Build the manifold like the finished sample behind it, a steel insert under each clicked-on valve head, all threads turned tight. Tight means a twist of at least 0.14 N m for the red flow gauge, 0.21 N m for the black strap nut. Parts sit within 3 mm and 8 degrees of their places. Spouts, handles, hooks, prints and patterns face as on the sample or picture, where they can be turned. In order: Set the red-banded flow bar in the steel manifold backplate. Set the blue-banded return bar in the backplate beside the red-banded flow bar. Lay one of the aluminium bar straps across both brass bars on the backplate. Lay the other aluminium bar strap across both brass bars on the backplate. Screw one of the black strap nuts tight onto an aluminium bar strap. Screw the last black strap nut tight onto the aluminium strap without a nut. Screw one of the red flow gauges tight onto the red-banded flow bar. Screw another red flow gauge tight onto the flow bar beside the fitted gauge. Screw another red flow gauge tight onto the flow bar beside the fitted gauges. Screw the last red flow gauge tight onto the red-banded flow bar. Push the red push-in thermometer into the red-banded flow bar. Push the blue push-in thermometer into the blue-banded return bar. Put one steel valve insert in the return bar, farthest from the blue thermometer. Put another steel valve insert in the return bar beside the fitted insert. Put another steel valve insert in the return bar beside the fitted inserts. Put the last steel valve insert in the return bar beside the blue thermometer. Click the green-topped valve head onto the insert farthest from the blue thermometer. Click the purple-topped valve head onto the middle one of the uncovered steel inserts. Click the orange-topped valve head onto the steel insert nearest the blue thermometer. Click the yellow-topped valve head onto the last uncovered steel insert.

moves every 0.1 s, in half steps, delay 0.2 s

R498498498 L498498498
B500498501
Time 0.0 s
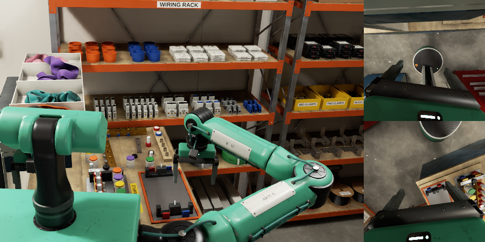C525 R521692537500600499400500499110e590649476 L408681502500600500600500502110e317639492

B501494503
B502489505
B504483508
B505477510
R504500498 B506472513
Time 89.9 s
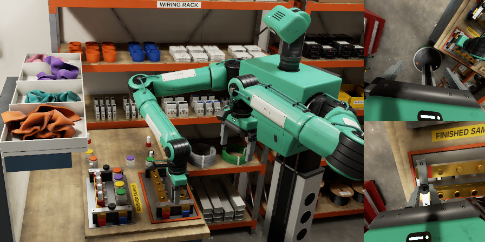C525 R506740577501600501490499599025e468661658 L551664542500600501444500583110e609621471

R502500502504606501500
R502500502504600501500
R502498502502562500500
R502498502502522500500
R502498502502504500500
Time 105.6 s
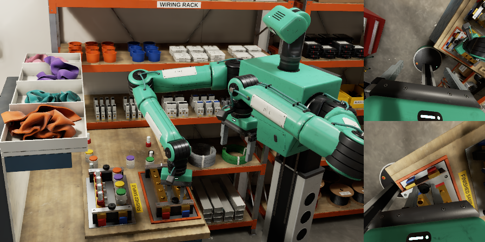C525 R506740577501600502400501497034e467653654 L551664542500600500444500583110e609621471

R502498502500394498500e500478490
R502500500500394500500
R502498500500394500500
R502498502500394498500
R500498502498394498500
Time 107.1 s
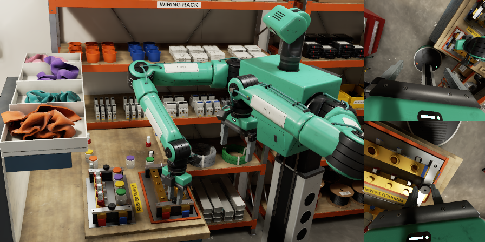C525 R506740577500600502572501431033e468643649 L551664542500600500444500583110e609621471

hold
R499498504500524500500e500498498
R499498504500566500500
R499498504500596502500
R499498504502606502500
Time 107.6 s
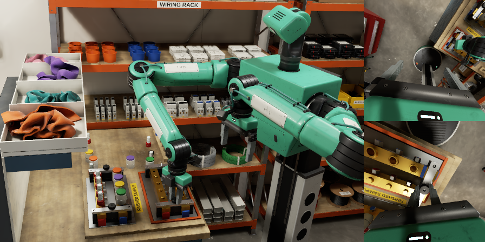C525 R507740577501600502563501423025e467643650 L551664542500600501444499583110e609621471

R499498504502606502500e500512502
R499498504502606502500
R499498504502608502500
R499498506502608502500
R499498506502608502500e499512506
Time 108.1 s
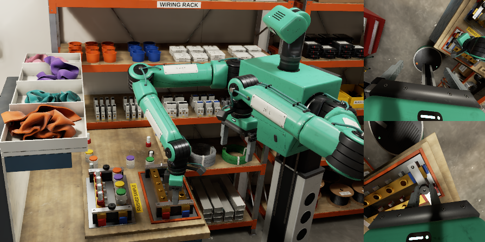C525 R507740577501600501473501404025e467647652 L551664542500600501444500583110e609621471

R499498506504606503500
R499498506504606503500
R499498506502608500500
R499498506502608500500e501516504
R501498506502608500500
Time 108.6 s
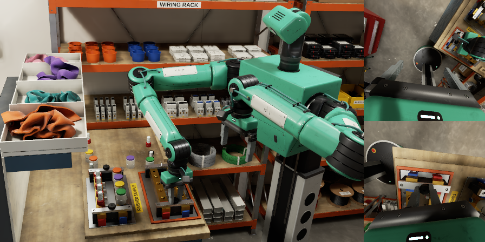C525 R507740577501600501405501468025e467652654 L551664542500600501444499583110e609621471

R501498506502606500500
R501498506502608500500e501518506
R501498506502608500500
R501498506502608500500
R501498506502608500500
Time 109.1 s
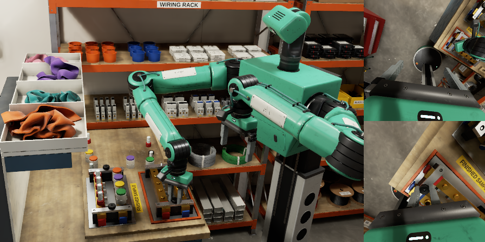C525 R506740577500600501421500561025e467657656 L551664542500600501444500583110e609621471

R503498507502608500500e504520503
R503498505502608500500
R503498505502608500500
R503500505502610500500e504522503
R503500505502610500500
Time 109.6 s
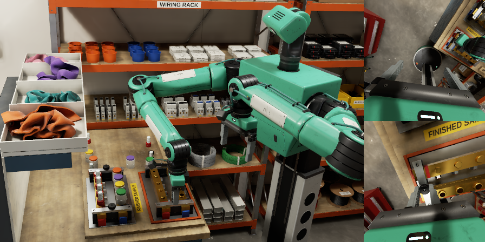C525 R506740577500600501496499600025e468661658 L551664542500600501444500583110e609621471

R501500504502586500500
R502500502500544498500
hold
hold
hold
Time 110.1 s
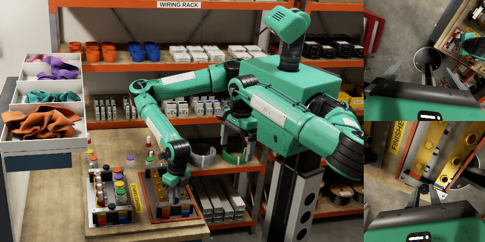C525 R506740577500600501566499575025e469666659 L551664542500600500444500583110e609621471

R502498502502504500510
R502498502502504500509
hold
hold
hold
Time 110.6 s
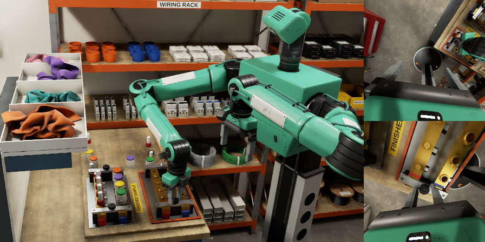C525 R506740577500600502567498574034e469666659 L551664542500600501444500583110e609622471

R502500502
hold
hold
hold
R501476504498500500500
R499456510498498500508
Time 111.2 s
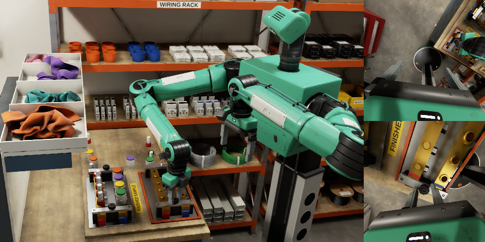C525 R506741577500600502567498574034e469666659 L551664542500600500444500583110e609621471

R493452531498494502500
R488460555498488502500e491470557
R482476582498482500500e493468588
R477492600500478500500
R474500607500476500500
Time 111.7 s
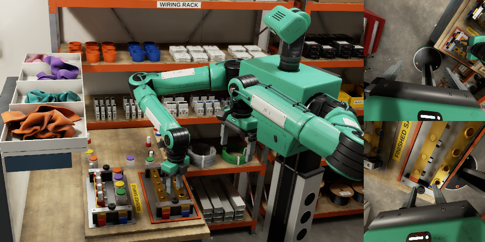C525 R504731585500600500563500578042e467661667 L551664542500600501444499583110e609621471

R473500609500476500500
R474500607500476500500
R476502606502476500500e531478614
R476502608502476500500e540472613
R474500605500478500500
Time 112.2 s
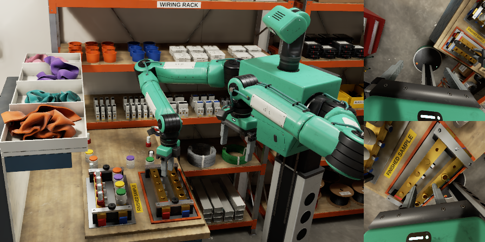C525 R496731617500600500542500591042e473655704 L551664542500600500444500583110e609621471

R474500605500478500500
R474500607502476502500
R474502607502476502500
R474504607500476500500
R476506608500476500500
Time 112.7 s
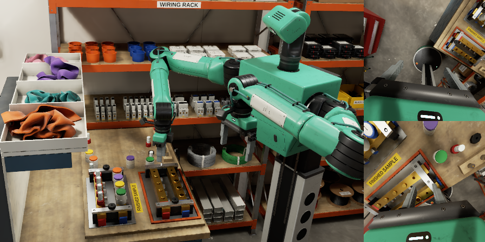C525 R490732643500600500523500597042e486650729 L551664542500600500444500583110e609622471

R476506606502476500500
R474508605502476502500
R472510603500476502500
R475512601500476500500
R478510594502478500500e561488536
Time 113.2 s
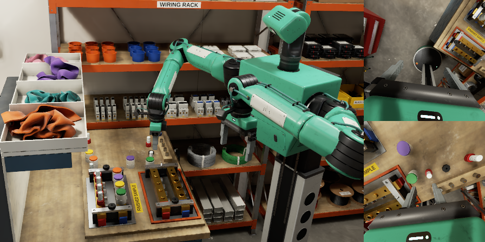C525 R482734674500600499499501600042e513643754 L551664542500600500444500583110e609622471

R486512569502484502500e543494525
R492512539e519500509
R498506516500496500500
R501502504
hold
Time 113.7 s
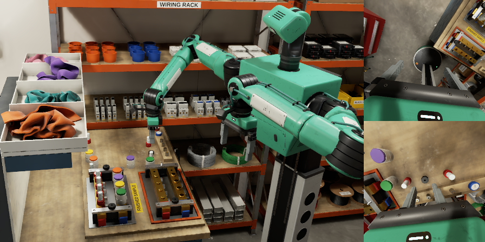C525 R478738690500600500487500599042e523641760 L551664542500600500444500583110e609622471

hold
hold
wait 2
R503496496
hold
hold
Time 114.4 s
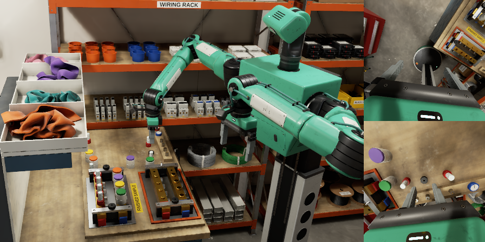C525 R478738690500600500487500599042e523641760 L551664542500600500444500583110e609621471

hold
R504512501
R506526501
R506540499
R504550499
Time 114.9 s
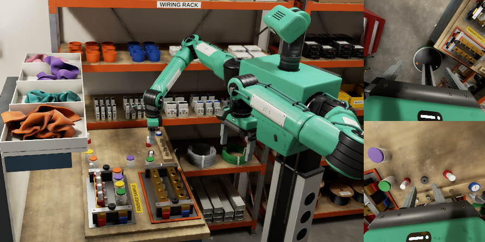C525 R478741690500600500487500599042e522642759 L551664542500600500444500583110e609622471

R504552501
R502546500
R502534500
R504520501
R504508499
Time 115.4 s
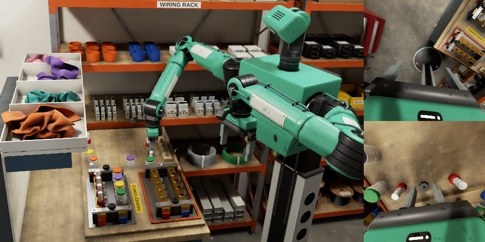C525 R478753690500600500487500599042e515643755 L551664542500600500444500583110e609621471

hold
hold
R502496500502500500460
R502496500502500500460
R502498500500500500464
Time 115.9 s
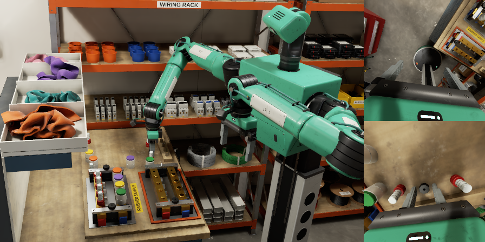C525 R478755690500600500487500599042e514643755 L551664542500600500444500583110e609621471

hold
hold
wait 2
R502480500
R502460498
R505432497
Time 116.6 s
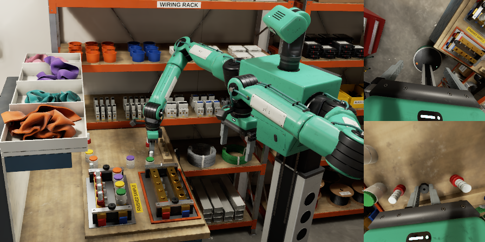C525 R478754690500600500487500599025e514643755 L551664542500600500444500583110e609621471

R505414493500496502500
R512418472500488500500e520500513
R518436448500480500500
R522456424500472500500
R526472411500468500500
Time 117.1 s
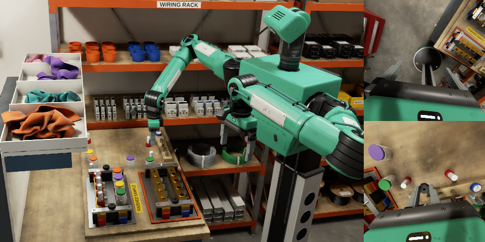C525 R480736686500600500481500598025e521642759 L551664542500600500444500583110e609622471

R529480403500464500500
R531480404500464500500
R532480406500466500500
R532480408500466500500
R527482415500468500500e424508430
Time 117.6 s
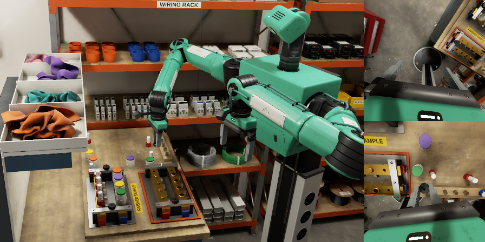C525 R486729662500600500452500588025e502646747 L551664542500600500444500583110e609622471

R523486427500472500500
R515500452500482500500
R512514475498490500500
R507512493
hold
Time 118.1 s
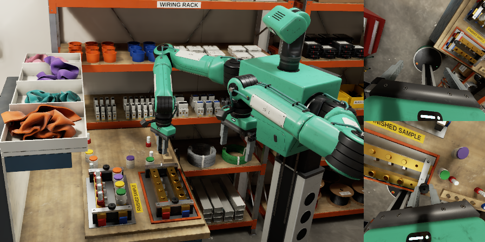C525 R491728643500600501433500574025e488648733 L551664542500600500444500583110e609622471

hold
hold
hold
hold
hold
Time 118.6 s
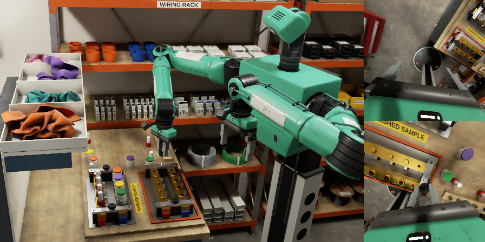C525 R492729643500600500432500573025e488648733 L551664542500600500444500583110e609622471

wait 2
R502512500
R502528500502500500500
R502536498
R502534500
R502526500
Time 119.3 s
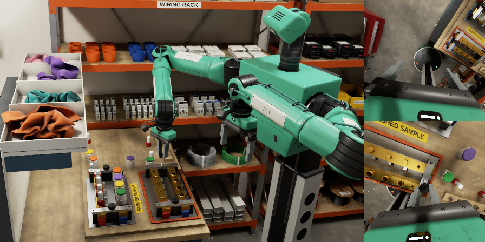C525 R492733643500600501432500573025e487650731 L551664542500600500444500583110e609622471

R502518500
R502512500
R502512500
hold
hold
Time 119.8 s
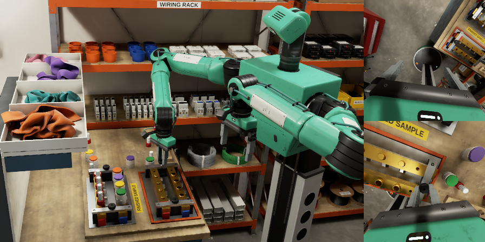C525 R492739643500600501432500573025e486652730 L551664542500600500444500583110e609622471

R502502498500542500500
R502502498500586500500
R502502498498604500500e499502496
R502502498498602500500
R502502498500604500500
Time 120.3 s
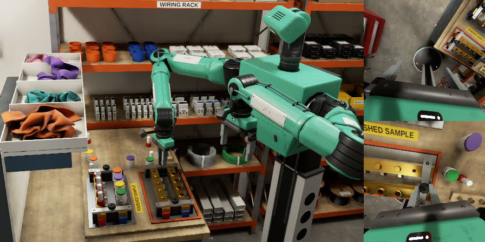C525 R492739643500600501457499590025e487653730 L551664542500600500444500583110e609622471

R502502500498604500500
R502502500498604500500
R502502500500604500500
R502502500498606500500e499502496
R502502500498598500500
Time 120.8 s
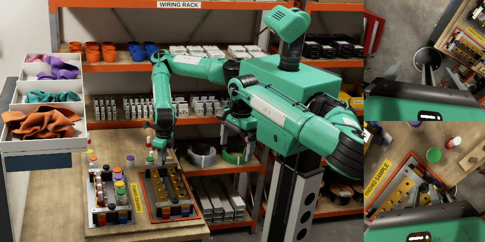C525 R492739643500600501556500583025e487655730 L551664542500600500444500583110e609621471

R502502500500562500500
hold
hold
hold
R504502501500502500510
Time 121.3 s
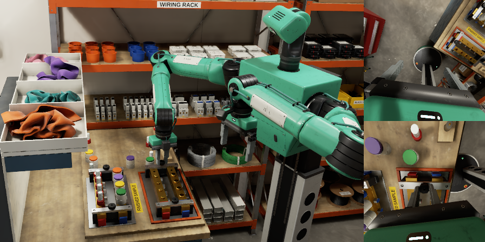C525 R491739643500600501591500541025e487655730 L551664542500600500444500583110e609622471

R504502501500502500509
R502502500
hold
R502496500500476500500
R504496501500434500500
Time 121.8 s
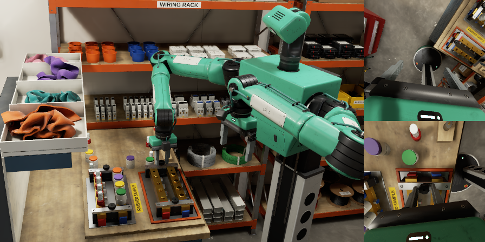C525 R491740643500600501592500540034e487655730 L551664542500600500444500583110e609622471

R502498500500404502500
R502498500500396502500
R502498500500394500500e495490495
R502498500500394500500
R502498500502394500500
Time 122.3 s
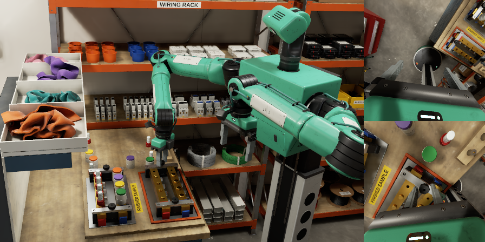C525 R492740643500600500535500594034e487654730 L551664542500600500444500583110e609621471

R504498503502394500500
R502498500500394502500e497494495
R502498500500396502500
R502498500500396500500
R502498500502394500500e495494495
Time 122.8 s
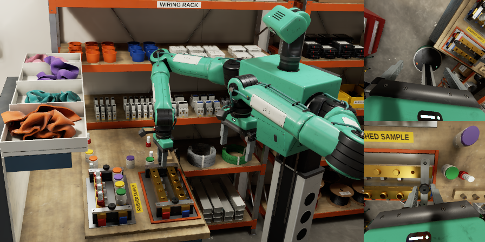C525 R491740643499600500442499581034e486652729 L551664542500600500444500583110e609621471

R500498500500394500500
R502498498500392500500
R502498500500394500500e495492493
R502498500500394502500
R502498500500394502500
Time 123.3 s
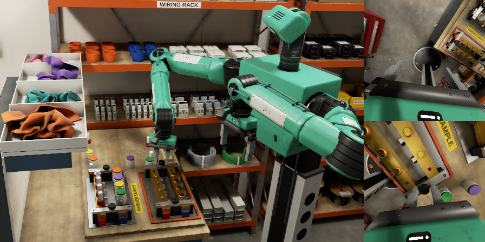C525 R491740643500600500400500497034e486651729 L551664542500600500444500583110e609621471

R504498501502396500500
R502498500502394500500e492490489
R502498500502394500500
R502498498500394500500
R504498499500392500500
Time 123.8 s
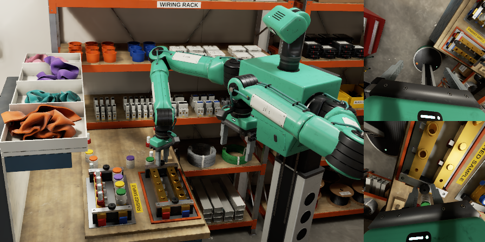C525 R491740643500600501447500415034e485649728 L551664542500600500444500583110e609622471

R502498500500394500500e495492493
R502498500502394500500
R502498500502394502500
R504498501500396500500e495492491
R502496500500394500500
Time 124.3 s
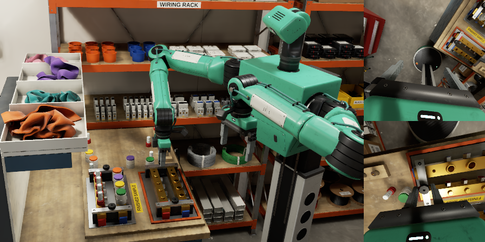C525 R491740643500600501532501405034e484647727 L551664542500600500444500583110e609622471

R502498500500394500500
R502498500500418500500
R502498500500460502500
hold
hold
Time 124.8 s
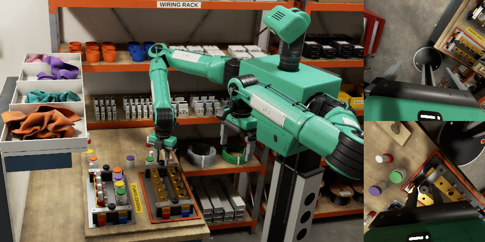C525 R491739643500600500593500463034e484646727 L551664542500600500444500583110e609622471

R502498500502502500466
hold
R502498500500500500500
hold
R502498498500524500500
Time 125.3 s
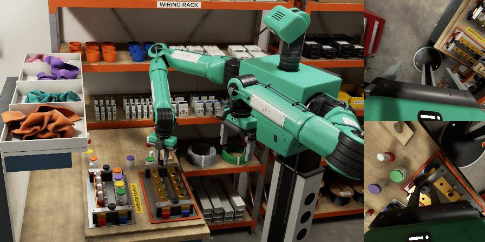C525 R491739643499600501593501463025e484646727 L551664542500600500444500583110e609622471

R502498498500566500500e497502495
R502498498498594500500
R502498498498604500500
R502498498498606500500e500506498
R502498498498606500500
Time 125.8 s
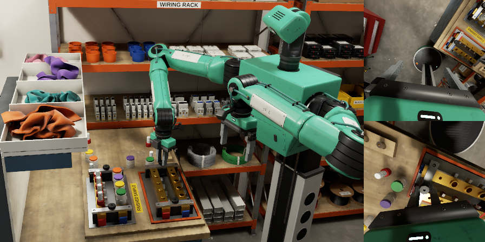C525 R491739643499600501556501417025e484647727 L551664542500600500444500583110e609621471

R502498498498608500500
R502498498498608500500
R502498498498606500500e501502504
R502498498498606502500
R502498498498606502500
